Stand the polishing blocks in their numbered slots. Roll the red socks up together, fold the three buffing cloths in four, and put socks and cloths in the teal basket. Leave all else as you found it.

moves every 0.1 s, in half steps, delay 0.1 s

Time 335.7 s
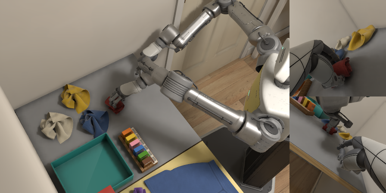C559 R522875521473594479426466443000t527586601i532619631m505544571r490541563e628816589 L487873466458587475575549545032t515472634i524424635m506423635r489427632e549782430

L501498497
Lt500497499i500503499m500503500r500503500
Lt500497499i500503499
Lr500502500
Lt500498500
Li500501500m500501500
Lt500498500
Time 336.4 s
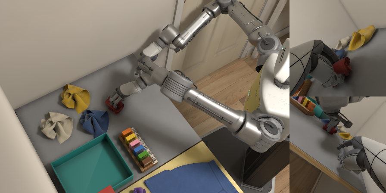C559 R522875521473594479426466443000t527586601i532619631m505544571r490541563e628816589 L487873466458587475575549544023t516468633i524429634m506428635r489432632e549782430

Lt500498500i500502500m500501500r500501500
Lt500498500m500501500
Li500502500m500502500r500502500
Lt500498500i500502500
hold
Lt500497499i500502500m500502500r500502500
Lt500497499i500502500
hold
Li500502500
hold
Lt500497500m500501500r500501500
Lt500497500m500502500
Li500503499r500502499
Lt500496499m500502499
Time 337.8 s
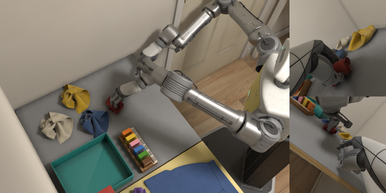C559 R522875521473594479426466443000t527586601i532619631m505544570r490541563e628816589 L487873466458587475575549544017t516465634i525432635m506432635r489436631e549782430

Lt500496499m500502499r500502500
Lt500496499
Lt500497499
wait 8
L503480497
L503460497501500497500
L503436495503500497500
L500422494503500497500
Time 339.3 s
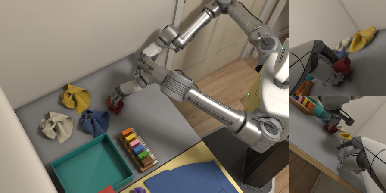C559 R522876521473594479426466443000t527586601i532619631m505544571r490541563e628816589 L487869466458587475575549544016t516465633i525433635m506433635r489437632e549779429

L502414493503500495500
L502414493503498495500
L501416489503498495500
L495420485503500495500
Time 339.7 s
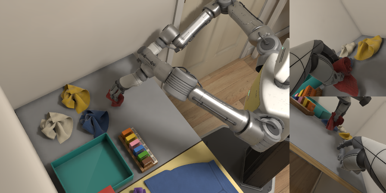C559 R522875521473594479426466443000t527586601i532619631m505544571r490541563e628816589 L487855465461589477577546545016t516465633i525433635m506433635r489437632e551767423

L487434467503500495500
L479450444
L472472429502498499500
L468486424
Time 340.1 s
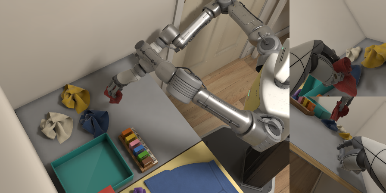C559 R522875521473594479426466443000t527586601i532619631m505544571r490541563e628816589 L484840459464591478578542546016t516465633i525433635m506433635r489437632e552757414

L468494422
L468494422
L468492422501498497500
L468492422
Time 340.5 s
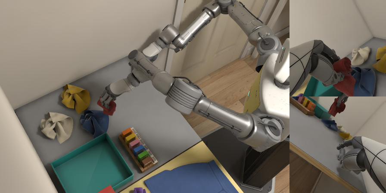C559 R522876521473594479426466443000t527586601i532619631m505544570r490541563e628816589 L477838443464591478578542547016t516465633i525433635m506433635r489437632e550755402

L468494422
L468494422
L468494422e499502454
L469494422e502500455
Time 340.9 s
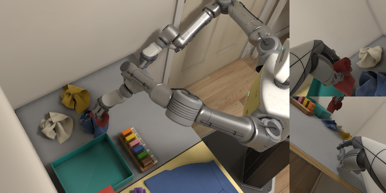C559 R522875521473594479426466443000t527586601i532619631m505544571r490541563e628816589 L470837428465591479578541548016t516465633i525433635m506433635r489437632e550754389

L469492422500498500500
L468492422
L468494422e497524440
L468494422502500499500e495528436
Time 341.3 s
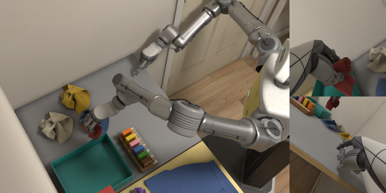C559 R522875521473594479426466443000t527586601i532619631m505544571r490541563e628816589 L463836412466591478578541548016t516465633i525433635m506433635r489437632e550754379

L468492422e500522443
L468492422
L468494424500498500500
L468494424
